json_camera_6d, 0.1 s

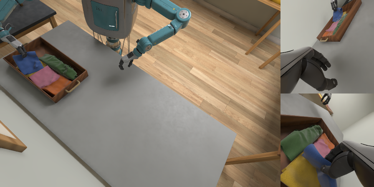R -802 -263 1044, -6 67 74, 87 40 -29, 1, tips 16 41 123, 21 57 125, 4 56 124. L -103 -192 1079, -20 50 85, 88 -30 38, 36, tips 15 -21 124, 21 -72 126, 4 -72 125. Base. Camera 1792, 12 -47 -87
{"right": {"position": [-0.802, -0.263, 1.044], "rotation": [0.492, -0.627, 0.605, 0.868, 0.404, -0.287], "gripper": 0.001, "thumb": [0.016, 0.041, 0.123], "index": [0.021, 0.057, 0.125], "middle": [0.004, 0.056, 0.124]}, "left": {"position": [-0.103, -0.192, 1.079], "rotation": [-0.439, -0.816, 0.377, 0.877, -0.297, 0.377], "gripper": 0.036, "thumb": [0.015, -0.021, 0.124], "index": [0.021, -0.072, 0.126], "middle": [0.004, -0.072, 0.125]}, "base": [0.000, 0.000, 0.000]}

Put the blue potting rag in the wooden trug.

{"right": {"position": [-0.805, -0.263, 1.049], "rotation": [0.491, -0.627, 0.605, 0.868, 0.407, -0.284], "gripper": 0.000, "thumb": [0.017, 0.050, 0.119], "index": [0.020, 0.049, 0.122], "middle": [0.005, 0.053, 0.123]}, "left": {"position": [-0.103, -0.192, 1.080], "rotation": [-0.439, -0.816, 0.377, 0.877, -0.297, 0.377], "gripper": 0.037, "thumb": [0.015, -0.021, 0.124], "index": [0.021, -0.072, 0.126], "middle": [0.004, -0.072, 0.126]}, "base": [0.000, 0.000, 0.000]}
